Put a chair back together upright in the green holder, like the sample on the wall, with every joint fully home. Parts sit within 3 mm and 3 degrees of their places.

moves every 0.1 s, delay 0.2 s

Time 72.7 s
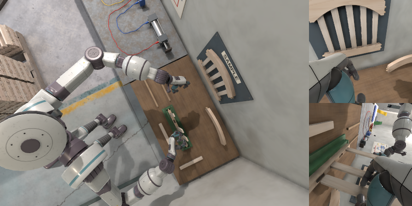C586 R558806207586537535462499593011t524535634i526577636m508556579e441799090 L554800297519589460410500457024t524472633i525411635m509445593e410756343

R499511500
R500511500
R500507500
hold
R500500500
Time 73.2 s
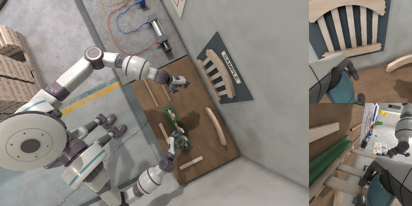C586 R558812207586537535462499593011t524535634i526577636m508556579e439801091 L554800297519589460410500457024t524472633i525411635m509445593e410756343

hold
hold
hold
hold
R500502500t501509496i501492497
R500504500t500501500i500499500
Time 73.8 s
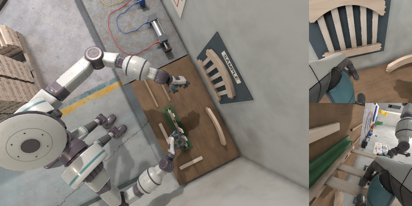C586 R558812207586537535462499593011t524535634i526577636m508556579e439801091 L554800297519589460410500457024t524472633i525411635m509445593e410756343

R500504500t500499500i500501500
hold
Rt500498500i500502500
Rt500497500i499505500m500499505
Rt501494500i499508499m500498509
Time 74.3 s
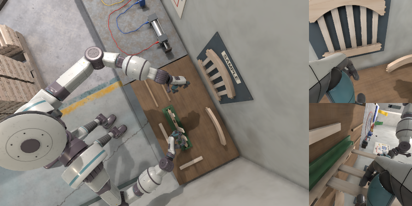C586 R558813207586537535462499593012t523534634i526578636m508556579e438801091 L554800297519589460410500457024t524472633i525411635m509445593e410756343

Rt501493499i499510499m500498509
Rt500496499m500500507
R499500499t500499499m500501505
R494499497t500501500i500501500m500501504
R489499494501500500500m500500503
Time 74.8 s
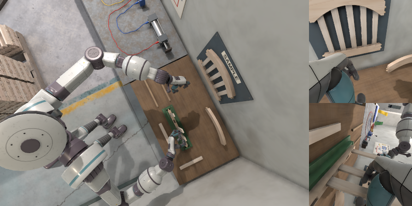C586 R558813207586537535462499593024t524527633i525588635m508554589e438801091 L554800297519589460410500457024t524472633i525411635m509445593e410756343

R488500489503503502500
R489502485505506505500
R493504481507509507500
R497506478508511509500
R500506477510512510500
